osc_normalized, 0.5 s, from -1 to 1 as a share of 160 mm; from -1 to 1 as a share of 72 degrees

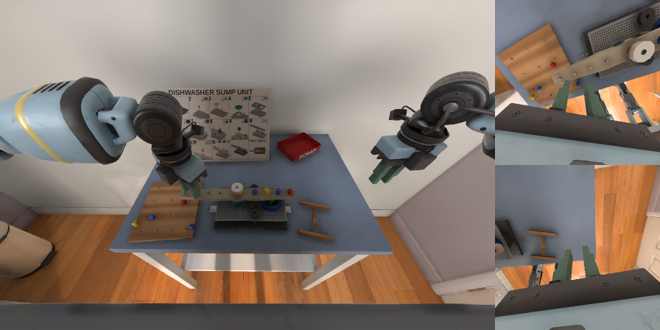R 448 -342 162, 0 0 -100, 11 -99 0, 21. L 428 147 137, 1 0 -100, -56 -83 0, 28. Base. Head 0 46. Camera 177 0 491, 69 0 -72, 0 -100 0

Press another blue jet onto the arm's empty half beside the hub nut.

[0.000, 0.000, 0.000, 0.000, 0.000, 0.000, 0.63, -0.069, 0.657, -0.277, 0.000, -0.004, -0.144, 0.49, 0.000, 0.000, 0.000, 0.000, 0.000]
